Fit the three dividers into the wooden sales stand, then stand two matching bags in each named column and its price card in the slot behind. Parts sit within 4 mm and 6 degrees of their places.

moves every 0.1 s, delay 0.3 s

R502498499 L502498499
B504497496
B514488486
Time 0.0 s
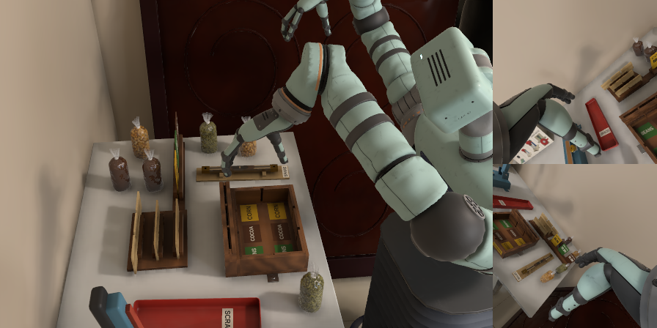C541 R534643531500600500403500477081t513490603i518589604m503590605e582656576 L502647420500600500597500523080t513510603i518411604m503410605e565628367

B525478475
B533470467
L494502506 B536468464
B533471467
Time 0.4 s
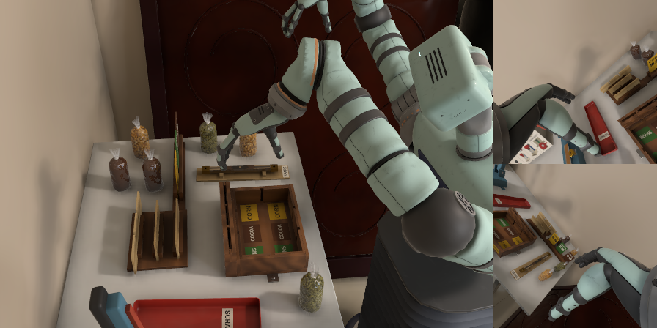C541 R532642538500600501402500481081t513490603i518589604m503590605e580656582 L496646428500600500598500519080t513510603i518411604m503410605e554628374

B524479476
L510494494 B511490488
hold
hold
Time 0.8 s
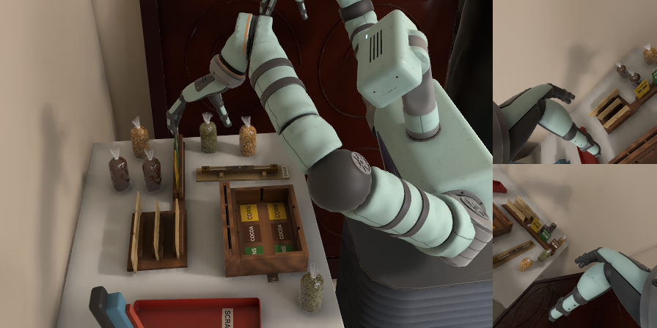C541 R521645560501600499400501491081t513490603i518589604m503590605e576656596 L474648454501600499600499509080t513510603i518411604m503410605e531628391

hold
hold
hold
hold
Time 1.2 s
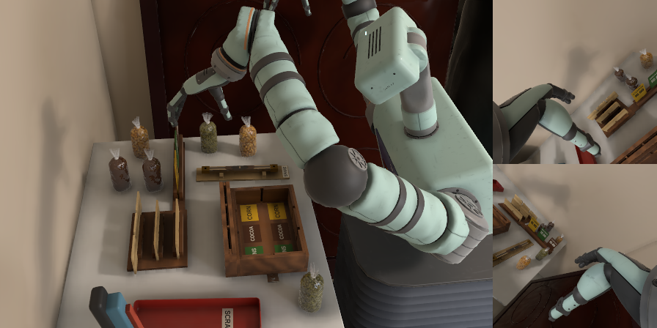C541 R524643558500600500400500491081t513490603i518589604m503590605e577656597 L477646452500600500600500509080t513510603i518411604m503410605e531628391

hold
hold
hold
hold
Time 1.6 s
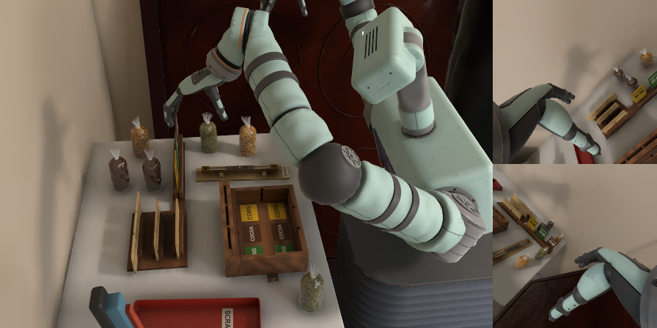C541 R523643559500600500400500491081t513490603i518589604m503590605e576656597 L476647454500600500600500509080t513510603i518411604m503410605e530628392

R500500500 L500500500
Re505496502 L501500499e499498499
Re511491503 Le500495498
Re514488503 Le500492498
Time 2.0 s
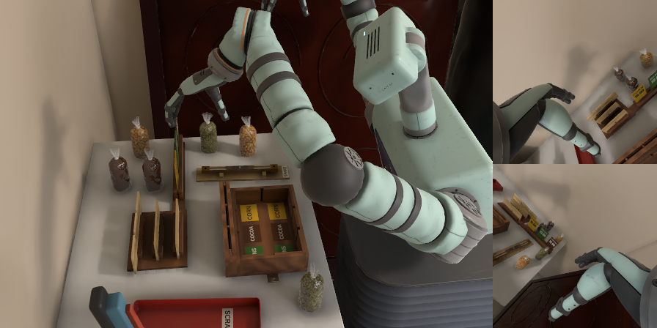C541 R523644559500600500400500491081t513490603i518589604m503590605e577656597 L476647453500600500600500509080t513510603i518411604m503410605e530628392

Re514488503 Le500492499
Re515486503 Le501491499
Re514486503 Le501491499
Re513487503 Le501491499
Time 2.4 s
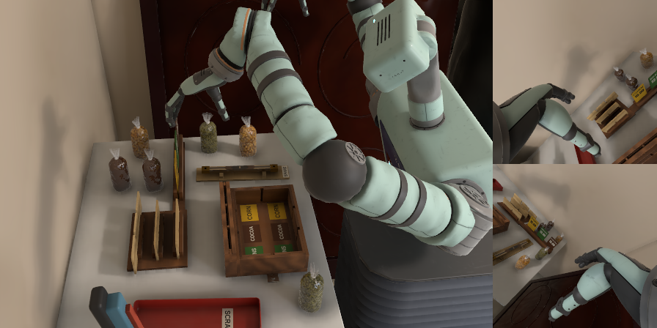C541 R523643559500600500400500491081t513490603i518589604m503590605e582652598 L476646453500600500600500509080t513510603i518411604m503410605e531624391

R502498499e510488502 L501498499e501493499
R502497499e507491501 Le501495500
Re504494501 L501498499e500497500
hold
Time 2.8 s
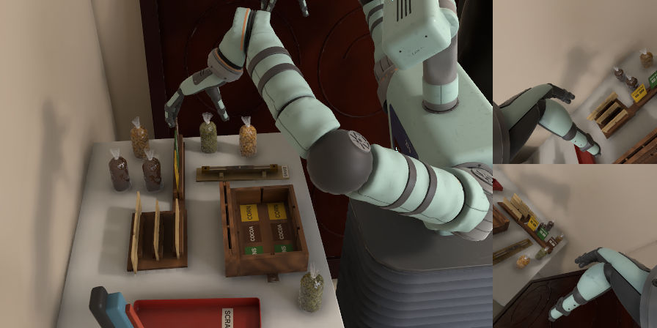C541 R523643559500600500400500491081t513490603i518589604m503590605e589646600 L476647453500600500600500509080t513510603i518411604m503410605e532619390

L501498499
hold
hold
hold
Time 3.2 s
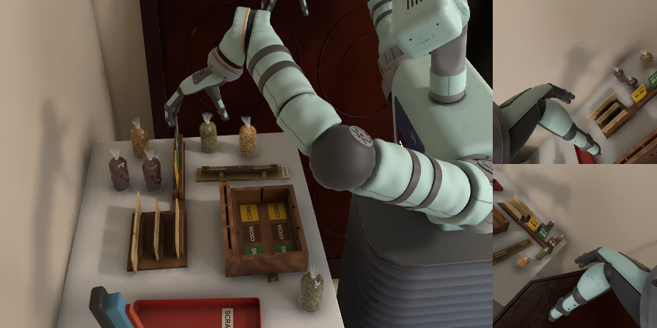C541 R523644559501600500400501491081t513490603i518589604m503590605e590645600 L476647453500600500600500509080t513510603i518411604m503410605e532619390

L496507498t500497501i500503501m500504500
L489517497t500491501i500509501m500509500
L481527496500500501500t500488501i500511501m500512500
L476534496t500488500i500512500m500512500
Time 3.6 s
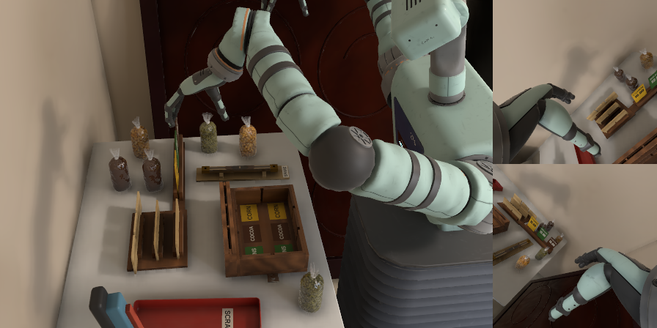C541 R523643559500600500400500491081t513490603i518589604m503590605e590645600 L475648453500600500600500509080t513510603i518412604m503411605e532620390

L475538496500500501500t500489500i500510500m500512500
L475538496500500502500t500489500i500511500m500512500
L474538496t500489500i500511500m500511500
L474539496500500502500t500491499i500504499m500502499
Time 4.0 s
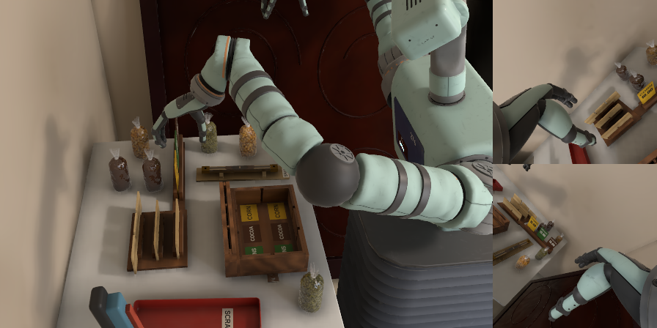C541 R523643559500600500400500491081t513490603i518589604m503590605e590645600 L464663452500600499600500509056t513495605i518426606m504426605e527630390

L474540496500500503500t500500499i500501500m500501500
L474539496t500498500i500502500m500502500
L475539496501500502500t501489499i500509499m500505500
L476540496501500503500t500499500i500502500m500502500
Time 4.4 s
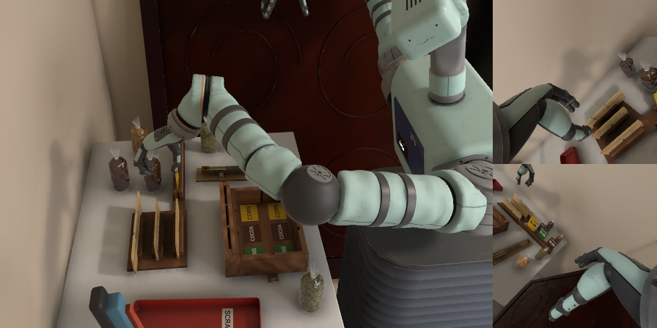C541 R523643559500600500400500491081t513490603i518589604m503590605e590645600 L452681451498600499600503509038t513485604i518435605m504434605e523642393

L478537496t500493499i500505499m500503499
L482532497t499504500i500497500m500500501
L489524498m500500501
L496515498t500504501
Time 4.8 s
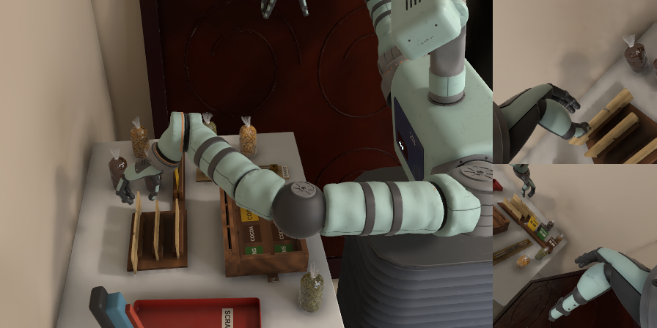C541 R523643559500600500400500491081t513490603i518589604m503590605e590645600 L441699449496600500600504509029t513481604i518440605m504438605e520654399

L500506498
L501500499
Lm500500499
hold
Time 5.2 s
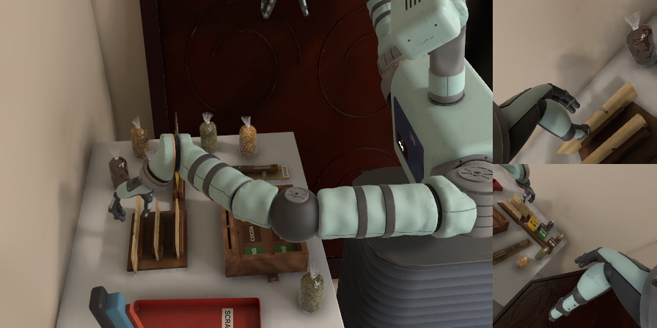C541 R523643559500600500400500491081t513490603i518589604m503590605e590645600 L437708449495600500599505509033t513484604i518437605m504438606e520659402

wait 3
L503496499
hold
hold
L502498499
hold
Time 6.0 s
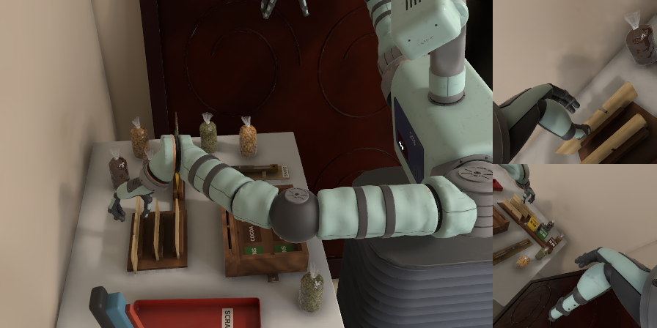C541 R523643559500600500400500491081t513490603i518589604m503590605e590645600 L438707449495600500599505509034t513484605i518437605m504438605e520659401

Lt500498500
L501503499t500494500i500504501m500504501
L500511500
L501517500t500495500i500504500m500505500
L501519499t500495500i500506500m500506500
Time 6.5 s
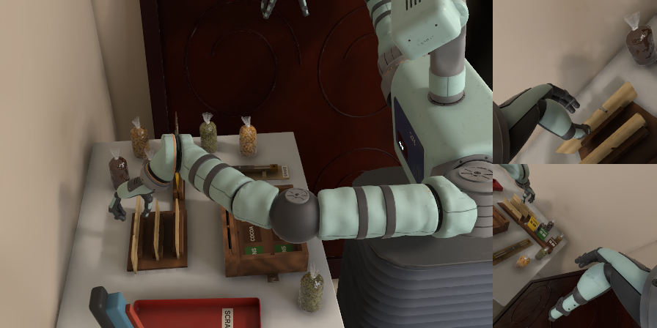C541 R523643559500600500400500491081t513490603i518589604m503590605e590645600 L438708449495600500599505509031t513482605i518438605m504438605e520659401

L501514499t500496500i500506500m500506500
L502509499t500496500i500506500m500506500
L502503499t500495500i500506500m500506500
Lt500495500i500506500m500506500
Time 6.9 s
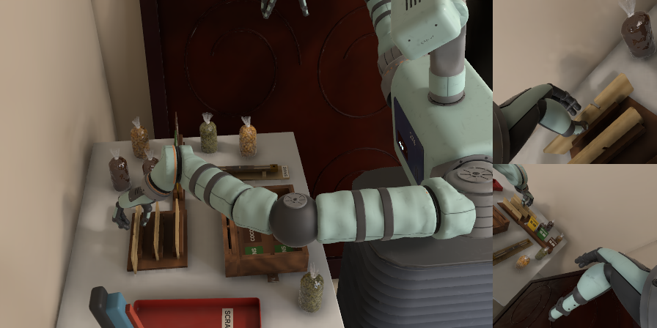C541 R523643559500600500400500491081t513490603i518589604m503590605e590645600 L437716449495600500599505509018t513476605i518445606m504445606e520664403

Lt500495500i500506500m500506500
Lt500495500i500507500m500506500
Lt499495500i500507500m500506500
Lt500497500m500502499
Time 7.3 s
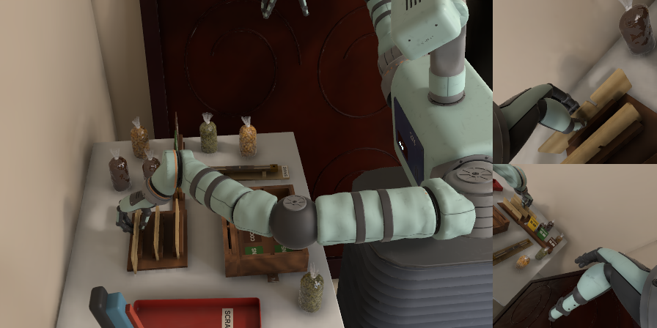C541 R523643559500600500400500491081t513490603i518589604m503590605e590645600 L437717449495600500599505509005t513470605i518452606m504453606e520665403

Lt500495498i500504498m500502498
Lt501490496i499505497m500503497
Lt501487495i499507497m500504498
hold
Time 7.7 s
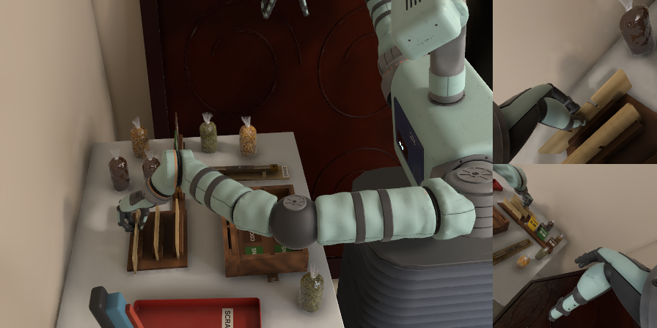C541 R523643559500600500400500491081t513490603i518589604m503590605e590645600 L437717449495600500599505509001t513469605i518456606m504455606e520665403

L501492499t501489496e498494502
L501483499
L503476499
L504471499
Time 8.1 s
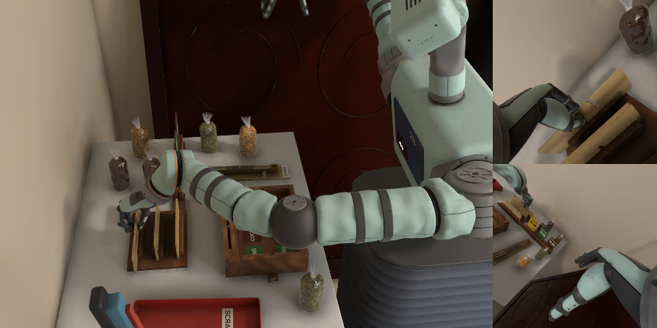C541 R523643559500600500400500491081t513490603i518589604m503590605e590645600 L437716449495600500599505509000t513468604i518456606m503455606e520663403

L512467500
L522462500
L534466501
L544473501
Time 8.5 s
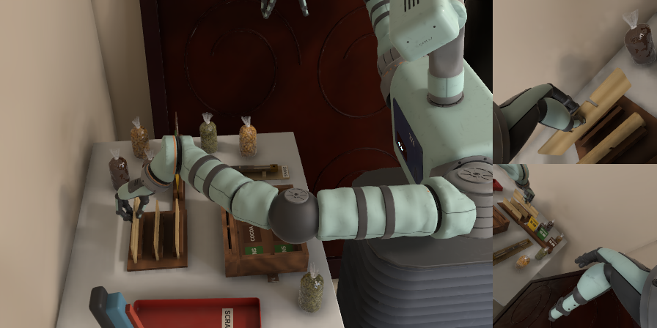C541 R523643559500600500400500491081t513490603i518589604m503590605e589645600 L439704449494600500599506509000t513467604i518455606m503455606e520657399

L549482501e508480476
L552489502
L553494503
L553498503
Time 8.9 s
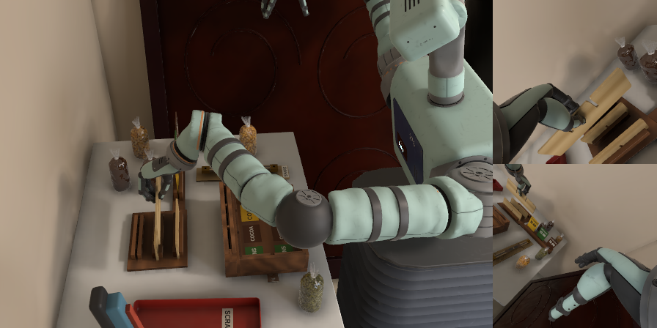C541 R523643559500600500400500491081t513490603i518589604m503590605e589645600 L457693450494600500599506509000t513467604i518455606m503455606e523647388

L554501502
L554503502
L553504502
L553506502
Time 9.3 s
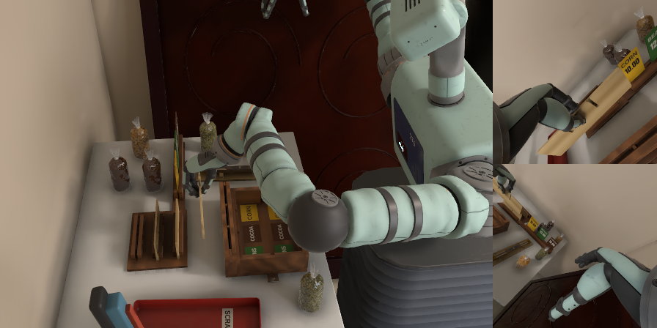C541 R523643559500600500400500491081t513490603i518589604m503590605e589645600 L480692452493600500599507509000t513467604i518455606m503455606e526641381

L549511502
L543516502
L530518501500499499500
L514516500
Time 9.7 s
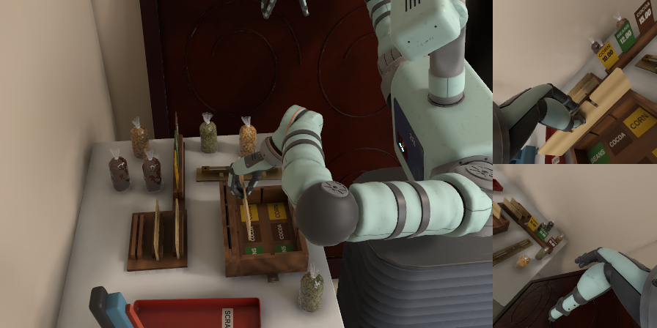C541 R523643559500600500400500491081t513490603i518589604m503590605e589645600 L502695453493600500599507509000t513467604i518455606m503455606e528636381

L506510500
hold
hold
L501501499499502501500
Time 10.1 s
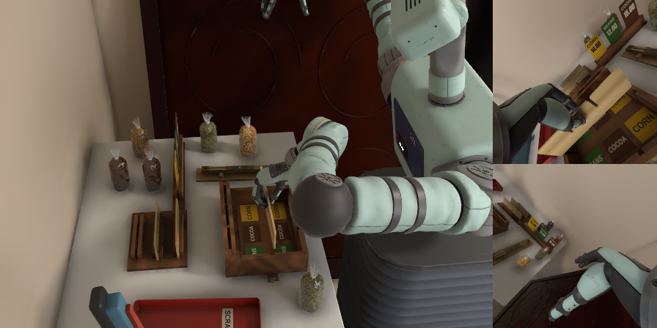C541 R523643559500600500400500491081t513490603i518589604m503590605e589645600 L510702453494600500599506510000t513467604i518455606m503455606e526637385

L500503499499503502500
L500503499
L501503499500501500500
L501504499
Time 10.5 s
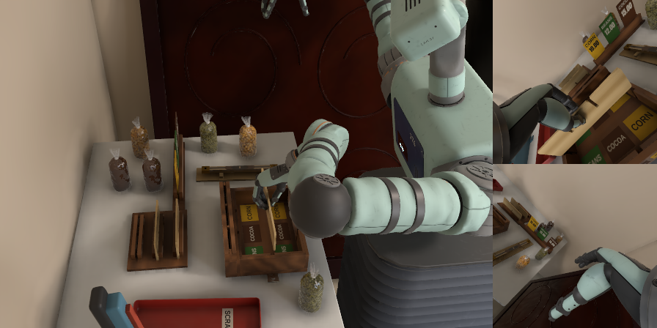C541 R523643559500600500400500491081t513490603i518589604m503590605e589645600 L510703453493600499599507507000t513467604i518455606m503455606e526638385

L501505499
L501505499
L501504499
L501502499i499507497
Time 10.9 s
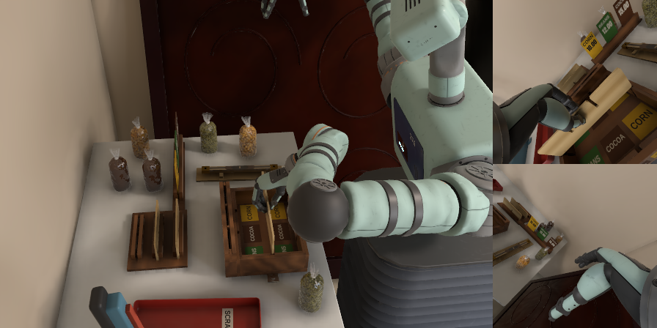C541 R523643559500600500400500491081t513490603i518589604m503590605e589645600 L510706453493600499600507506000t513467604i518455606m503455606e525640385

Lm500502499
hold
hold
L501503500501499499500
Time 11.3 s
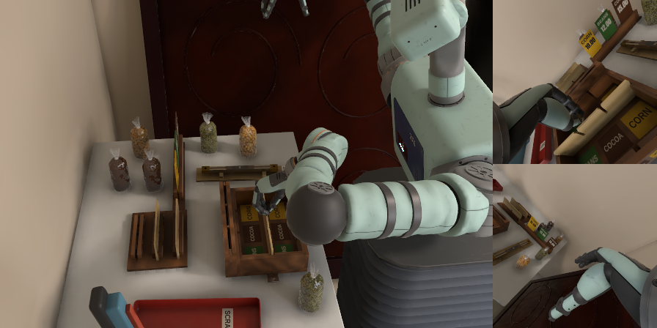C541 R523643559500600500400500491081t513490603i518589604m503590605e589645600 L510707453493600499600507506000t512464603i517457605m503458604e525641385

L501508500501498498500
L501509499t501500500i500502499m500499500
L501508499500499499500
hold
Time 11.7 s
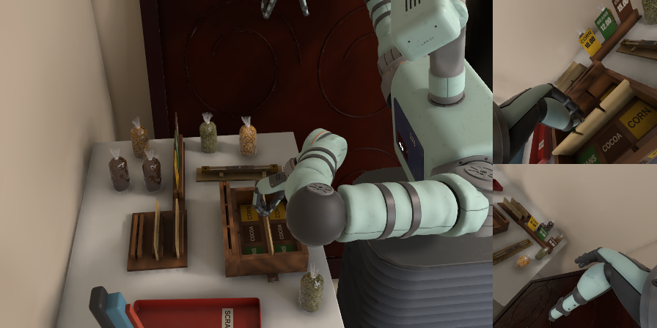C541 R523643559500600500400500491081t513490603i518589604m503590605e589645600 L510709453494600500600506508000t512464603i517457605m503458604e524643385

Lt501497499i500504499
Lt501495499m500500502
hold
Lm500499501
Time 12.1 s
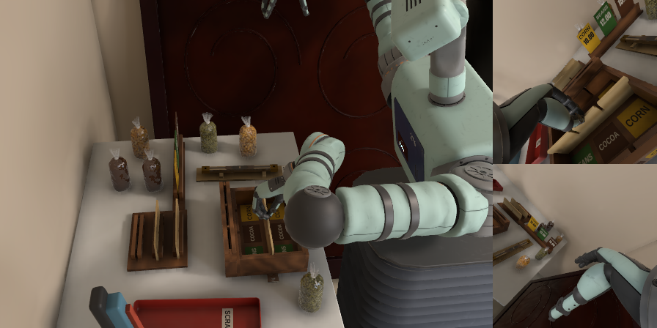C541 R523643559500600500400500491081t513490603i518589604m503590605e589645600 L510711453495600500599505509000t513465603i517457605m503459603e524644385

Li500505498m500499501
Lt501495498
Lt501499499i500501499m500497501
Lt500506500i500493500m500491502
Lt500511501i500487501m500487502
Lt500511501i500489500m500486503
Lm500486504
Lt500503500i500498500m500494502
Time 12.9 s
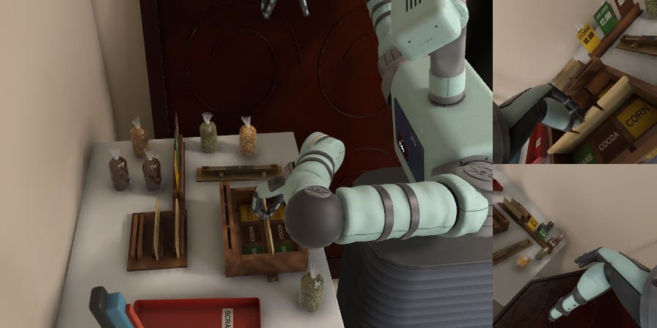C541 R523643559500600500400500491081t513490603i518589604m503590605e589645600 L510711453495600500600505509000t513467604i518454605m504457602e524644385

Lm500499500
Lm500502499
hold
Lm500501500
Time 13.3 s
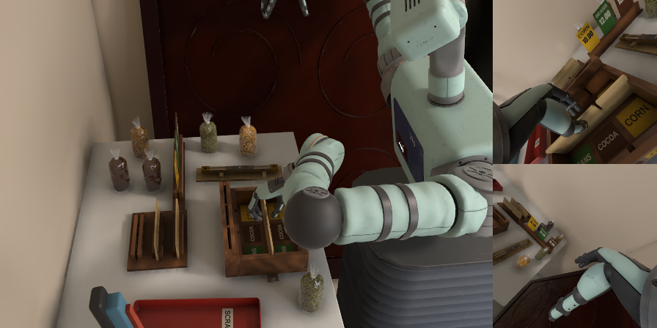C541 R523643559500600500400500491081t513490603i518589604m503590605e589645600 L510712453495600500600505509019t513476604i518445605m504444606e524644385

hold
hold
hold
L501499499
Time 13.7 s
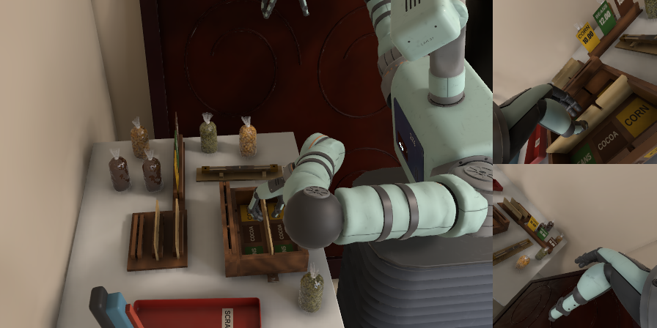C541 R523643559500600500400500491081t513490603i518589604m503590605e589645600 L510712453495600500600505509018t513476604i518445606m504445605e524644385

hold
L500500500
hold
L501499499
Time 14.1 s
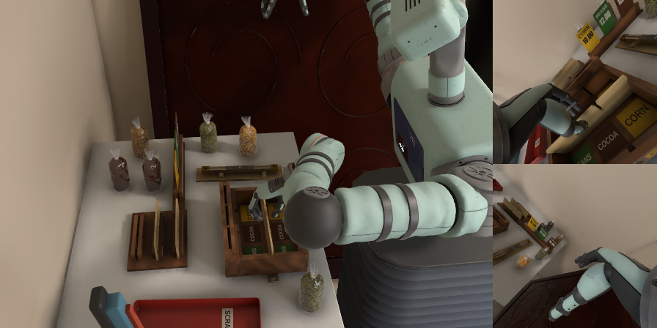C541 R523643559500600500400500491081t513490603i518589604m503590605e589645600 L510712453495600500600505509018t513476604i518445606m504445605e524644385

hold
hold
hold
hold
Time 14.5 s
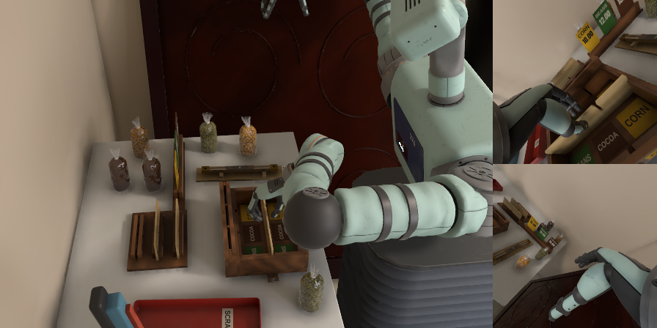C541 R523643559500600500400500491081t513490603i518589604m503590605e589645600 L509712453495600500600505509018t513476604i518445606m504445605e524645385

L501486499t500503500i500497500m500497500
L500474499t500508500i500492500m500492500
L494470498t500507500
L484472497
L469480494
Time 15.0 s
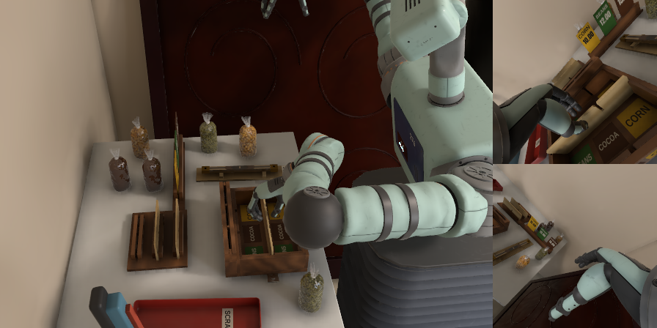C541 R523643559500600500400500491081t513490603i518589604m503590605e589645600 L509708453495600500600505509021t513478604i518443606m504444605e525640385

L456490492
L451498491500500501500
L449503490
L449506491
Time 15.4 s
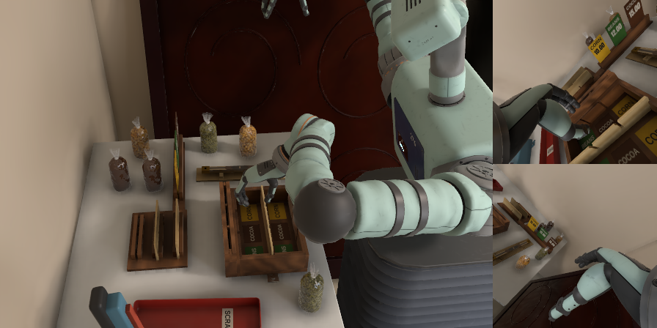C541 R523643559500600500400500491081t513490603i518589604m503590605e589645600 L499698452496600500600504509033t513484604i518437606m504437605e527639380

L451509491
L455511491
L460512492
L474513495
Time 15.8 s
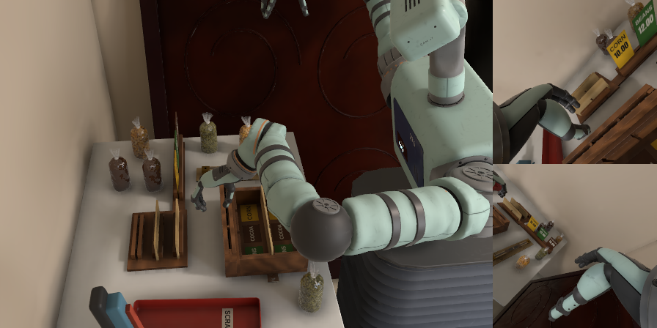C541 R523643559500600500400500491081t513490603i518589604m503590605e589645600 L476700448496600499600504509034t513484604i518437606m504437605e526647380

L488512497
L497506499
hold
hold
